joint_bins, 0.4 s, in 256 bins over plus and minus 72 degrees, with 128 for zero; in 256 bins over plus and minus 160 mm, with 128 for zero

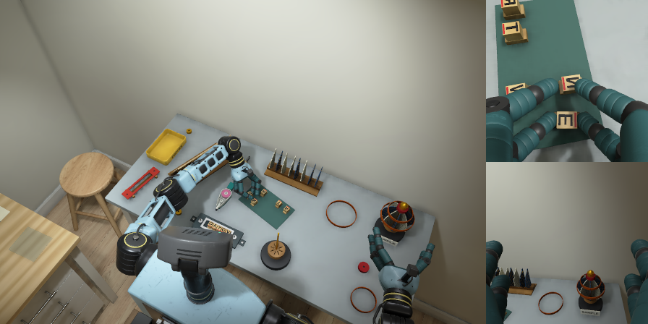R joints 18 45 60 140 -99 93 -78, 369 -390 458, 98 19 -9, 18 -98 -7, 112, tips 19 -66 131, 19 66 131, -19 66 131, -19 -66 131. L joints 64 19 -52 42 90 -95 -8, 562 122 38, -26 -56 -79, -91 42 0, 14, tips 19 14 131, 19 -16 131, -19 -17 131, -19 17 131. Torso joints 697. Base. Camera -180 -255 1366, 52 29 -80, 47 -88 -1

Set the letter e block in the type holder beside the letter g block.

128 128 128 128 128 128 128 255 128 128 128 128 128 128 128 128 128 128 128 128 128 128 128 128 128 128 128 2 128 123 128 128 132 128 128 125 128 128 131 128 128 128 128 128
